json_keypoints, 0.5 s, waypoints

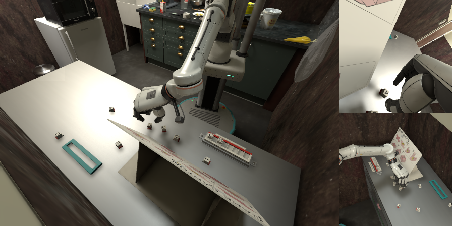R 741 -204 58, -23 -13 -96, 28 -96 6, 25, tips 21 34 176, 21 99 178, 9 61 105, -14 57 93, -30 55 85. Base. Camera 1152 39 585, -65 -24 -72, -34 94 1
{"arm": {"points": [768.5, -187.8, 173.8, 734.4, -182.2, 56.7, 746.9, -225.2, 59.6], "thumb": [21.4, 34.1, 176.4], "index": [21.5, 99.3, 178.1], "middle": [8.8, 61.2, 104.7], "ring": [-13.7, 56.8, 93.4], "little": [-29.9, 55.5, 84.5]}, "base": [0.0, 0.0, 0.000]}

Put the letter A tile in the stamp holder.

{"arm": {"points": [768.3, -190.9, 142.5, 735.4, -188.9, 25.8, 744.9, -221.8, 27.6], "thumb": [21.5, 41.0, 176.4], "index": [21.8, 89.1, 178.3], "middle": [8.6, 62.0, 104.7], "ring": [-13.8, 56.6, 93.1], "little": [-29.5, 55.5, 84.5]}}
